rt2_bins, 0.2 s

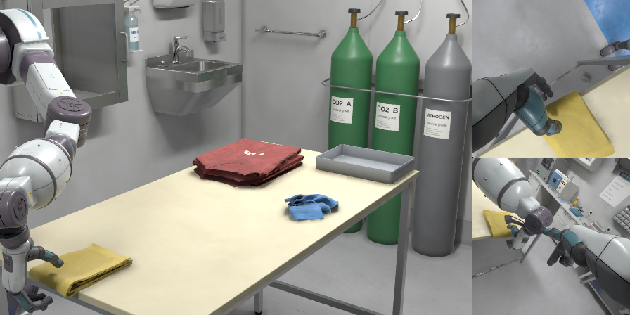R 642 -500 244, 7 4 -100, 82 57 8, 0, tips 81 108 103, 24 68 156, 8 54 93. L 684 -226 23, 1 82 -57, 1 57 82, 66, tips 21 -15 153, 30 -101 154, 6 -101 155. Base. Camera 1885 -1125 764, -56 77 -29, 81 59 0

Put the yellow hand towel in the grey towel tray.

0 128 128 128 128 128 128 255 126 127 127 128 128 128 128 128 128 128 132 126 128 128 128 114 128 128 128 128 128 128 128 128 128 128 128 128
